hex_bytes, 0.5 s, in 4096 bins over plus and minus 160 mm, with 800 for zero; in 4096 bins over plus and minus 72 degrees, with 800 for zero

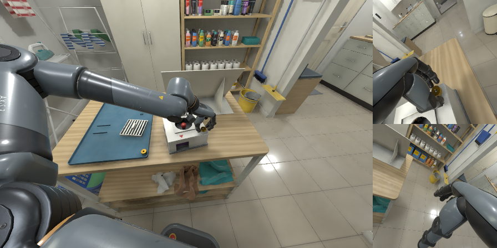R 488 140 133, 0 100 1, 25 -1 97, 96, tips 17 -13 122, 29 106 123, 6 107 125, -18 107 121. L 78 401 372, 0 100 -1, -92 0 -40, 30, tips 17 -23 123, 26 -69 124, 6 -69 125, -13 -40 63. Base. Head 15 45. Camera 511, 0 71 70, 100 0 0

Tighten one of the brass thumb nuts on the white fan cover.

8008008008008008000008008008008008008008008008008008008007E07F18047FF7FB288B0D800800800800800800800800800802800814800800800800800
